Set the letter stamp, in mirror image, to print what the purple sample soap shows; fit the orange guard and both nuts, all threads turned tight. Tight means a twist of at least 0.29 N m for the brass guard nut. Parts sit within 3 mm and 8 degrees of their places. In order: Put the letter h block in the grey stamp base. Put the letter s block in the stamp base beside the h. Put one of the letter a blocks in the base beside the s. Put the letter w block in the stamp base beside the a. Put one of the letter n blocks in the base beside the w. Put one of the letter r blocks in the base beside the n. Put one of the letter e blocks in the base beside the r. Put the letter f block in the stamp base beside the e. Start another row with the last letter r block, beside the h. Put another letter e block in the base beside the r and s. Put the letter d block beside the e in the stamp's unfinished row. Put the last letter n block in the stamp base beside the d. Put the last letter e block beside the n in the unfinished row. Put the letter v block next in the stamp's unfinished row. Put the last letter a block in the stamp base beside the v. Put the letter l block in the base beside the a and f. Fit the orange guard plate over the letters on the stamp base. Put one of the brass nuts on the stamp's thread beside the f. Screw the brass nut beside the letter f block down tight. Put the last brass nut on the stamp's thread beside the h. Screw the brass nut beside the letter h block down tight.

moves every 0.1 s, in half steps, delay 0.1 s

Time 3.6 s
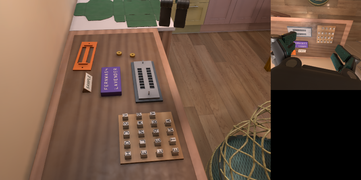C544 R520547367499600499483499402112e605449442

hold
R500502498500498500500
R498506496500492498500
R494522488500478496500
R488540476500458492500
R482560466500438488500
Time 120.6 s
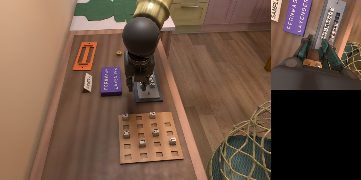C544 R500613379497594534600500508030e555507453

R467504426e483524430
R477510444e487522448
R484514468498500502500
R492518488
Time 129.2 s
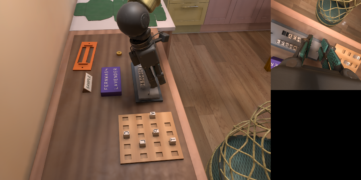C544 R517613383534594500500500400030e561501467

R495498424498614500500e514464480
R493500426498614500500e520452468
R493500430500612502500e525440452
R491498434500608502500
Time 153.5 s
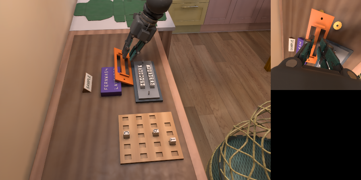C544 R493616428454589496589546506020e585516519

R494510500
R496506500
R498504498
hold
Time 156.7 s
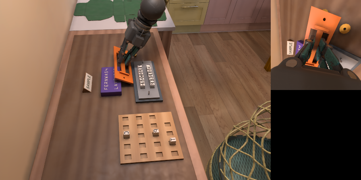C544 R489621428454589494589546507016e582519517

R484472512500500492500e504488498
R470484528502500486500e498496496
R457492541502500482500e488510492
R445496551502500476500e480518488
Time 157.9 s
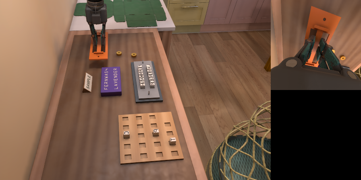C544 R460617456498600499600502508016e568529505

R496530504
R500532500
R500530498e494518500
R500520498e496518502
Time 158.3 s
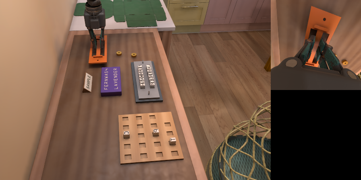C544 R459623457499600499600501508016e566532503

R502510500
R502500500
hold
R500498498
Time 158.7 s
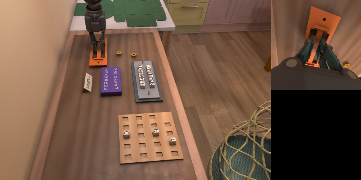C544 R459626457499600499600501508016e566534503

R500498498500500498500
hold
hold
R500500500
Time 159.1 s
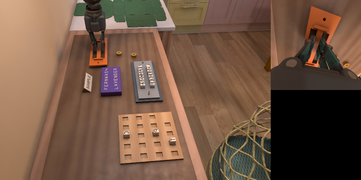C544 R459625457500600500600500508016e565534503

R500502500
R500504500500500502500
R500506498
R502506498
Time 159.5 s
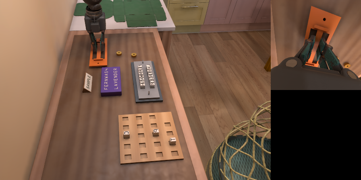C544 R459626457499600500600501508016e565534503

R502506498
R500506500
R500506500
R500506500
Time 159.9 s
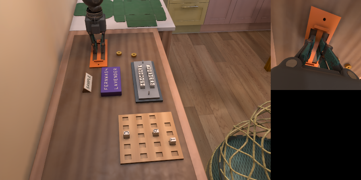C544 R459628457499600499600501508016e565535503

R500498498
hold
hold
hold
hold
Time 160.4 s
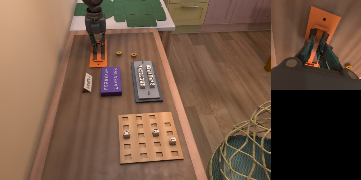C544 R459628457499600499600501508016e565535503

hold
R500500500500500500510
R500500500500500502505
hold
R502498500
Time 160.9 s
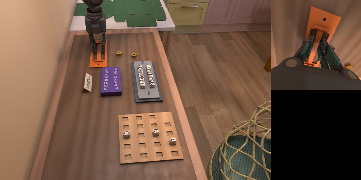C544 R459628457498600499600502508022e565535503

hold
R500496500
R500490500
R500480498
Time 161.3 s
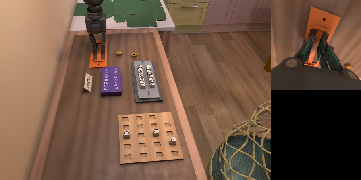C544 R459627457498600499600502508021e566534504

R500472498
R500476498
R500486496500500498540
R502496490500500498540
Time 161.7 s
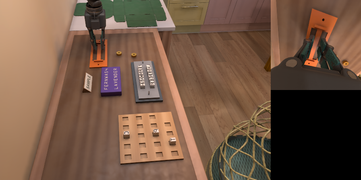C544 R459623457499600499600502508025e566532503

R502498484500500500540
R502498482500500500540
R502498482500500500522
R500500488
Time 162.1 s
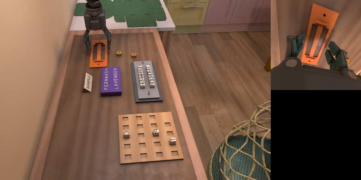C544 R460622453499600499600501508088e565531502

R500500494
hold
hold
R500504498
R500510496e496510500
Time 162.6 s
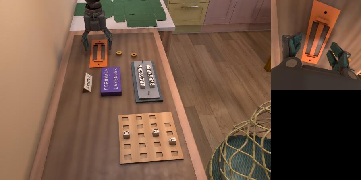C544 R460622452499600499600501508088e565531501

R500522496e494514498
R500530496502500498500e494518496
R502526496
R500516498
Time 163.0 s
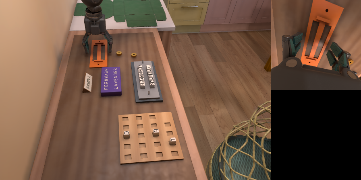C544 R460627452499600500600501508088e564534501

hold
hold
R500500498500500500477
hold
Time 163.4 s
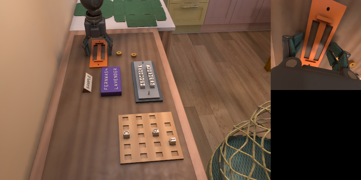C544 R460629452500600500600500508088e563535500

hold
hold
R502498500
R502492500
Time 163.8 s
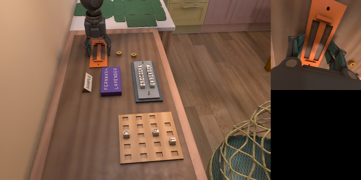C544 R460629452500600500600500508073e563535500

R500482498
R500458498
R500440498
R502436498e512472504
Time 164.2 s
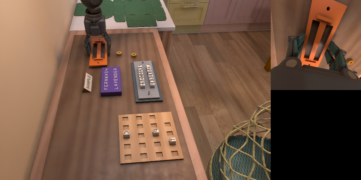C544 R460625451500600500600500508073e564532500

R504448496e512480506
R516468486
R532486470
R553496451500500500500
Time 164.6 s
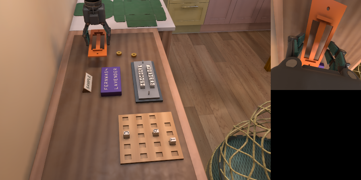C544 R462614449500600500600500508073e567526502

R567496437e518474512
R577498429e516478510
R579500425e514476506
R579500425e510474500
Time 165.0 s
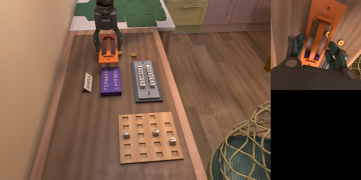C544 R475614438499600500600501508073e570522503

R579498423498500500500e508474496
R581498423e506476492
R581498425e502478488
R577498427e498478484
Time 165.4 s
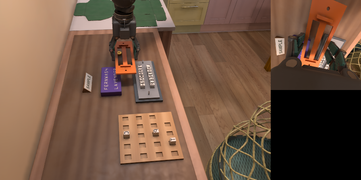C544 R494614420498600500600502508073e572514502

R573500431e496480480
R559504443e494486482
R541506461
R522514478
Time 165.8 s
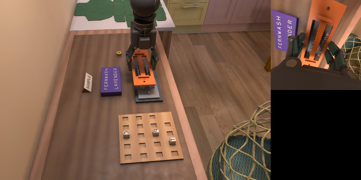C544 R508615406498600500600502508073e571511498

R510520490
R502516496
R500508500
hold
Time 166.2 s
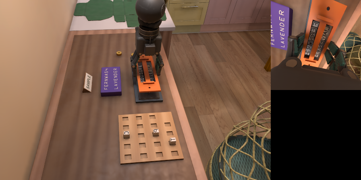C544 R510618404499600499600501508073e570512497

hold
hold
R500502498
R500504498502502498500
R498508498
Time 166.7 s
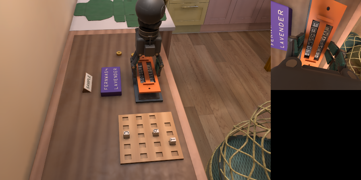C544 R510619404499600499600501508073e570512497

R498508500
R500510500
R502508500
R502510500
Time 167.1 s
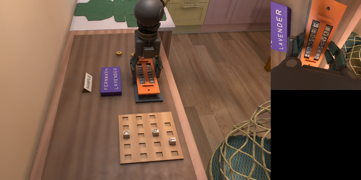C544 R510620404500600500600500507073e569513496

R500514498e496512502
R500518500
R500500500500500500500
R500500500498500502500
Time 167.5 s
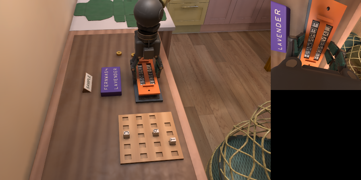C544 R510621404501600501600499507073e568513496

hold
hold
hold
hold
hold
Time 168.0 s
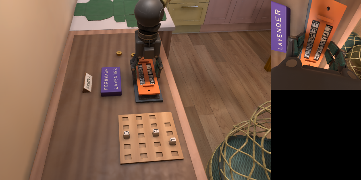C544 R510621404500600500600500507073e568513497

R500502500
R500504498
R500506498
R500508500
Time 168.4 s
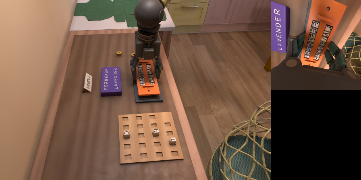C544 R510622404500600500600500507073e568514496

R500508500
R500506500
hold
R500500498
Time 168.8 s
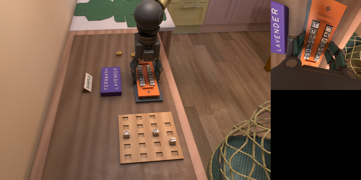C544 R510623404500600500600500507073e568514496

hold
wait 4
R502502500
R502504500
R500506500
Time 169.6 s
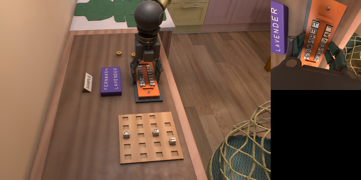C544 R510624404500600500600500507073e568514496

R500504500
R500502500
hold
R500502500500500500500
hold
R500500500
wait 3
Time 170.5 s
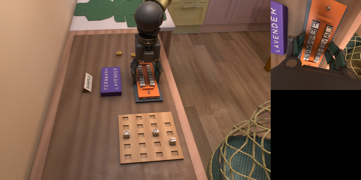C544 R510624404500600500600500507073e568515496

R500500498500500500512
hold
hold
hold
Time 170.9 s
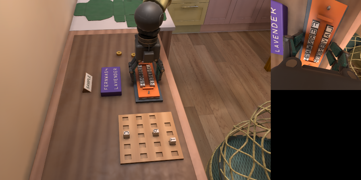C544 R510624404500600500600500507085e567515496

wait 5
R500496500
R500492500
R500480500
R500466498
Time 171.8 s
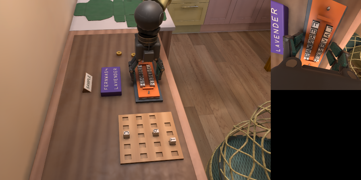C544 R510623404500600500600500507085e568514496

R500464502500498500500
R500476506500496500500
R494486524500484500500e512508524
R487494548500466500460e517520540
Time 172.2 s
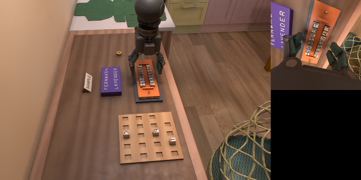C544 R510617405500600500599500510085e570511497

R479496576500446500460e527526556
R473496596500432500460e535530566
R467496604500424500471e539534571
R465496608500420500500e537536565
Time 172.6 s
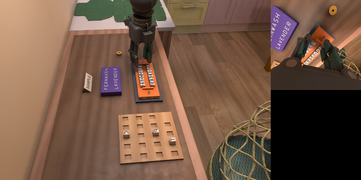C544 R504616426499600500582501557039e577518512

R465496600500424500500e535530554
R469496588500430500500e527530542
R475502564500446500500
R483510540500466502500
